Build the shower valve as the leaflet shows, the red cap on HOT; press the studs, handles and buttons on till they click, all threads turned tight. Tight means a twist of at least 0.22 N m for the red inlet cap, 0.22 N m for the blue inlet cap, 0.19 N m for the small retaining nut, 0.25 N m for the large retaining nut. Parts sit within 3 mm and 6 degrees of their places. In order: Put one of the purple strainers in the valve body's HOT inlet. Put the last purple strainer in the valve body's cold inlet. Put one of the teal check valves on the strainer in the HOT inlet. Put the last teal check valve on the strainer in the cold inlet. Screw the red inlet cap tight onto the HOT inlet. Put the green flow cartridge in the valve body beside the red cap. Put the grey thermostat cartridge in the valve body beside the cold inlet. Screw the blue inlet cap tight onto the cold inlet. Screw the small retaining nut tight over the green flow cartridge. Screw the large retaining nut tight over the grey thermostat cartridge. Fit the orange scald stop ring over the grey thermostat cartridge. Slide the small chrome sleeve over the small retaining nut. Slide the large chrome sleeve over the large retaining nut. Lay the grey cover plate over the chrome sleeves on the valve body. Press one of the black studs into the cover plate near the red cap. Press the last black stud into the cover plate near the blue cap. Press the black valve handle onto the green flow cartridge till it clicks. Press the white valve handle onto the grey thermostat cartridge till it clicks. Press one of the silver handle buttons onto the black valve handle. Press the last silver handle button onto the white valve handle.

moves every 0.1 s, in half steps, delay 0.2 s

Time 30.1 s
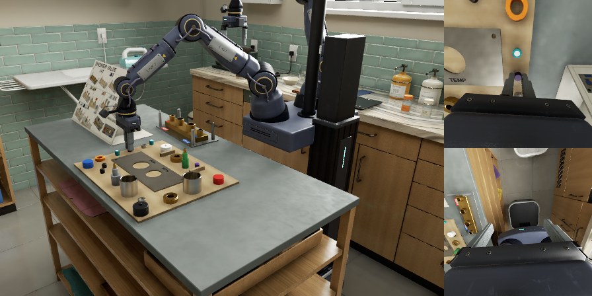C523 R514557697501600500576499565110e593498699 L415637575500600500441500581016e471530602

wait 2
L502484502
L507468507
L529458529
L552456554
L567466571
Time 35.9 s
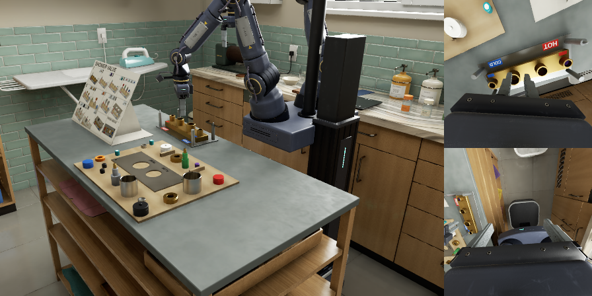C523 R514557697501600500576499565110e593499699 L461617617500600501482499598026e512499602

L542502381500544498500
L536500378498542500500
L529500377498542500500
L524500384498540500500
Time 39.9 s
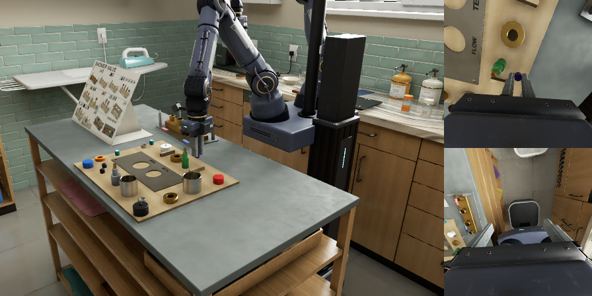C523 R514557697501600500576499565110e593498699 L480628549500600499558501582016e495509597

L501480567502464500500
L500480561502468500500
L502482559502468500500
L503482564502466500500
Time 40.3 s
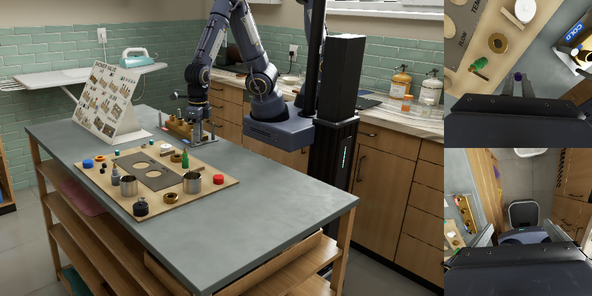C523 R514557697501600500576499565110e593499699 L479622566500600500528500596016e509500602

L502478571500462500500
L501474575498456500500
L501476589500450500500
L500480604500444500500
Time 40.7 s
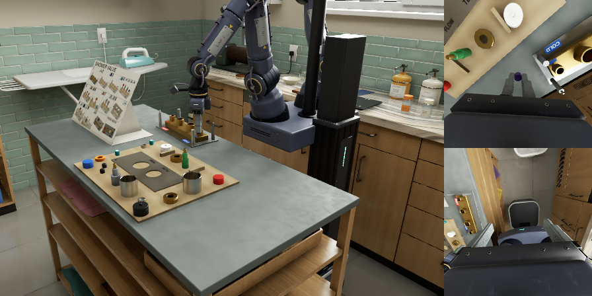C523 R514557696501600500576499565110e593499699 L479618580500600500504500600016e527498591

L500502595500440500500
L501532577502438500500
L502542546502452500500
L501536520502466500500
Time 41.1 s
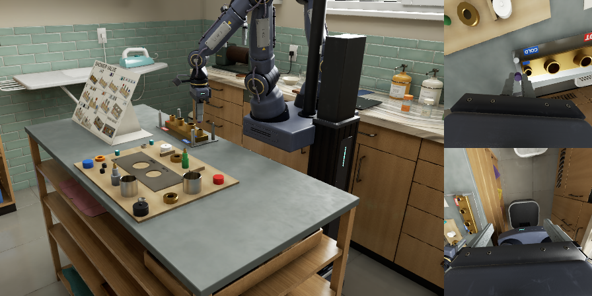C523 R515557697500600500576499565110e593499699 L479616600500600499464501593016e529498590

L503522504502482502500
hold
hold
hold
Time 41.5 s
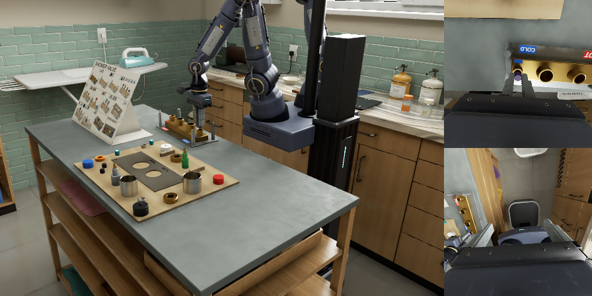C523 R514557697501600500576499565110e593499699 L478623606500600500441500581016e519498596

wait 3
L502500500
L502504500
L502506498
L504508499
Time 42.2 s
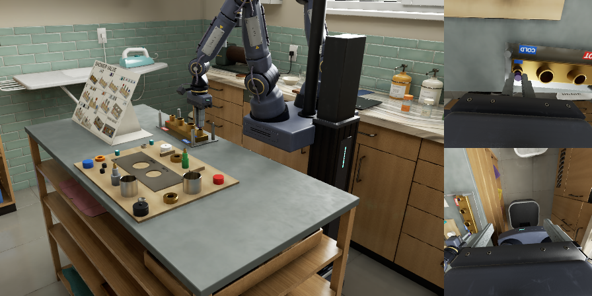C523 R514557697501600500576499565110e593499699 L478624606500600500441500581016e519498596

L504508499
L504508499
L502508500
L502510500
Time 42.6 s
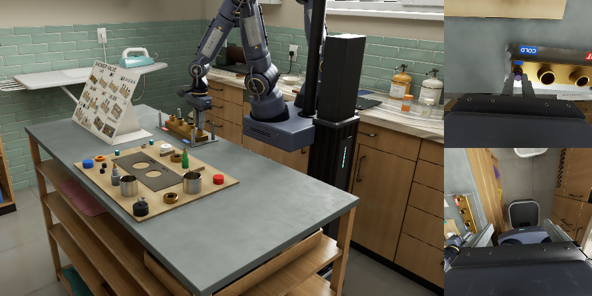C523 R514557697500600500576499565110e593499699 L478626606500600500441500581016e517498598

L502508500
hold
hold
L502500500500500500510
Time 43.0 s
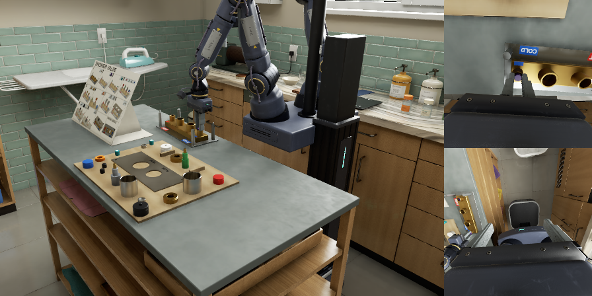C523 R514557697500600500576499565110e593499699 L479627606500600500441500581016e514499599

hold
hold
hold
L500496498
L491488497
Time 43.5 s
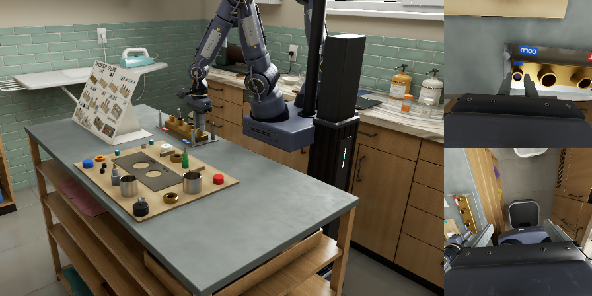C523 R514557697501600500576499565110e593499699 L478627606500600500441500581025e514499600

L473480499
L440480496
L409484491500500500503
L392488486
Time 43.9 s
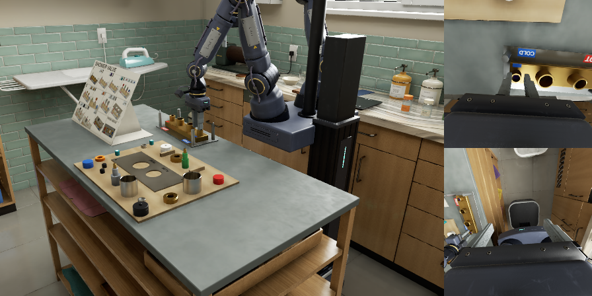C523 R514557697501600500576499565110e593499699 L476625605500600500441500581026e515499599

L386490477500500500504
L389490467
L392492460
L404498460
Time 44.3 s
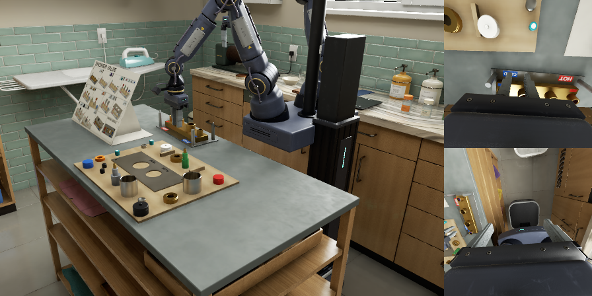C523 R514557697500600500576499565110e593499699 L453623602501600500441501581030e502503606

L423508465
L455518477
L484520491
L499510496
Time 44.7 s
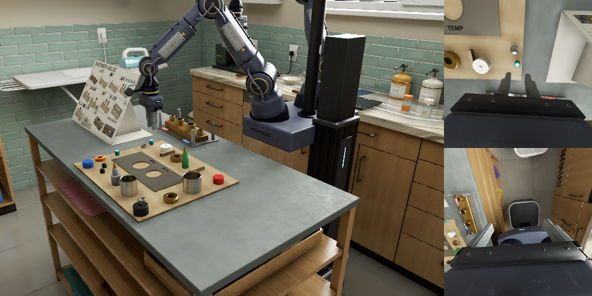C523 R514557697500600500576499565110e593498699 L432623594501600500441501581030e488511608

hold
hold
hold
hold
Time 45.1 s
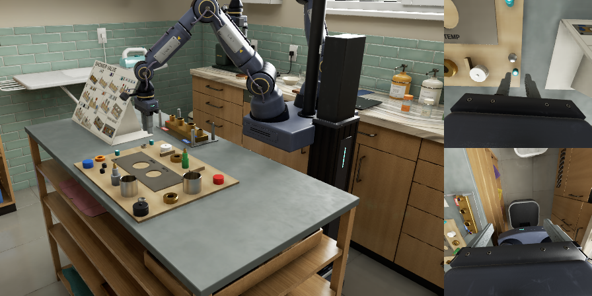C523 R515557697500600500576499565110e593498699 L429626593501600500441500581030e485514609

L508480501
L514470500500500502500
L518490499
L514516500
L508518501
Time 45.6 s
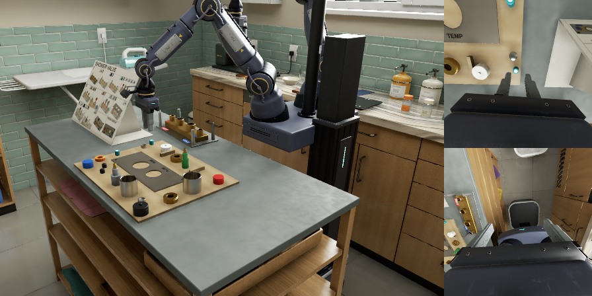C523 R514557697501600500576499565110e593498699 L430623593500600500441500581030e488512608

hold
hold
hold
hold
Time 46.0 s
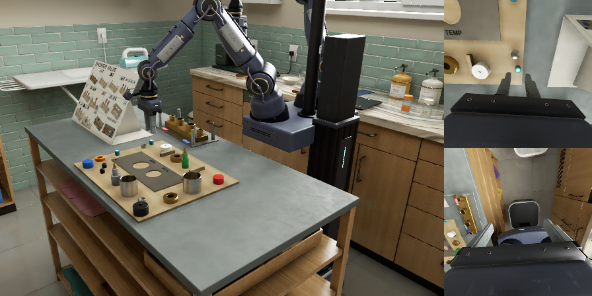C523 R514557697501600500576499565110e593498699 L432625593500600500441500581030e487512608

L502508500
L502520500
L502536500
L504546499
L504538499
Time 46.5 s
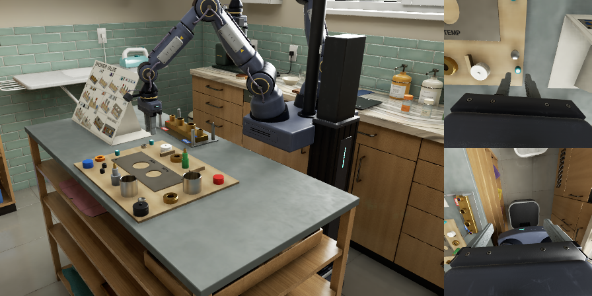C523 R514557697500600500576499565110e593498699 L432628593500600500441500581030e486513608

L502524500
L502510500
L502502500
hold
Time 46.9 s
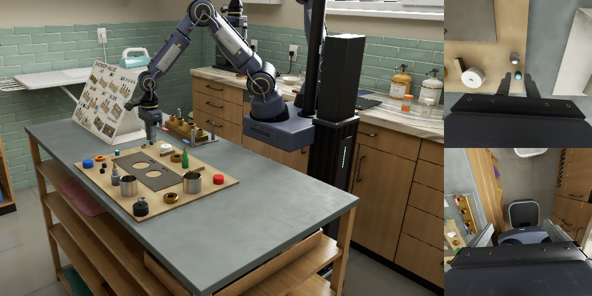C523 R514557697500600500576499565110e593498699 L432636593500600500441500581030e481517608

L504498499500500500480
hold
hold
hold
hold
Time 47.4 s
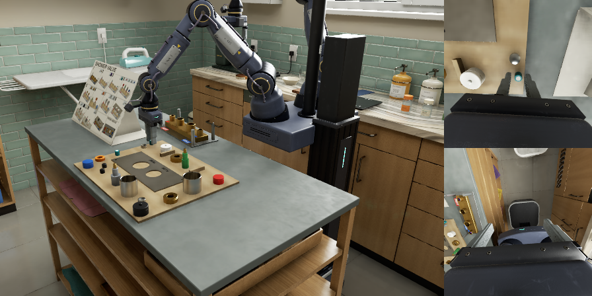C523 R514557697500600500576499565110e593498699 L432636593500600500441500581024e481518608

hold
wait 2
L502482502
L505466503
L514444522
